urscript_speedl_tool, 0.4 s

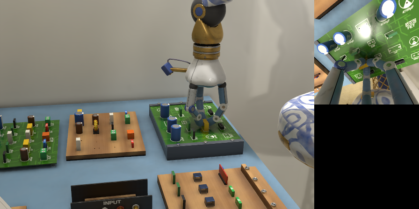R 110 407 902, 0 100 -5, 75 3 66, 6, tips 0 -12 144, 7 4 143, -11 6 145. Base. Camera 455, 0 38 93, 100 -1 0

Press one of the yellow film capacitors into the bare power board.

speedl(in_tool([-0.002, 0.000, -0.035, 0.00, 0.00, 0.00]), a=5)
rq_move(238)
set_thumb([0.000, -0.027, 0.011])
set_index([0.029, 0.018, 0.016])
set_middle([-0.033, 0.018, 0.016])
set_base([0.000, 0.000, 0.000])
